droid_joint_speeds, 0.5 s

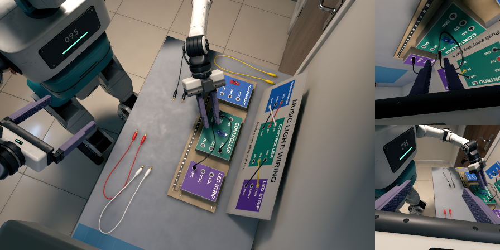R joints 54 64 -16 114 -39 90 -37, 315 -169 357, -15 86 -49, 99 16 -4, 128. L joints 64 51 -66 112 -124 57 -147, 578 130 129, 61 -39 -69, 50 87 -5, 30. Torso joints 343. Camera 732 -214 1071, -21 28 -94, 78 63 2

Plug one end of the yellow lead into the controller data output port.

[0.00, 0.00, 0.00, 0.00, 0.00, 0.00, 0.00, 0.00, 0.04, 0.43, 0.12, -0.10, 0.26, 0.20, 0.04, 0.76, 0.000]
